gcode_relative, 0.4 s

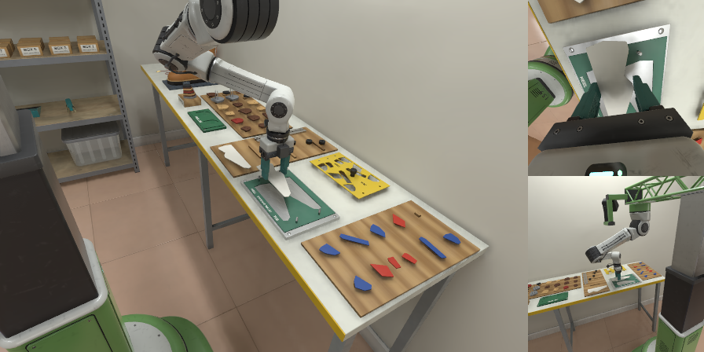R 527 105 917, -1 0 -100, 99 -11 -1, 59. Base. Camera 20 -512 1450, 50 66 -57, 82 -57 5

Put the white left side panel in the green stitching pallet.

G91 G1 X-14.5 Y-39.9 Z-13.9 A0.0 B0.0 C0.0 S52.8
